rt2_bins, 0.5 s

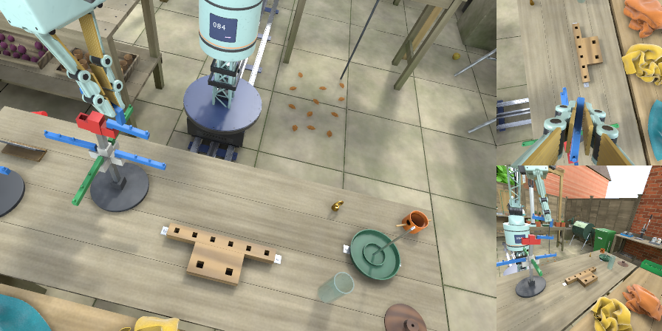R 1016 -20 1227, 8 23 -97, 95 -31 1, 11. Base. Camera 1386 271 1679, -56 -1 -83, -20 97 12

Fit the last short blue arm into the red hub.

0 108 49 106 124 131 184 255 128 128 128
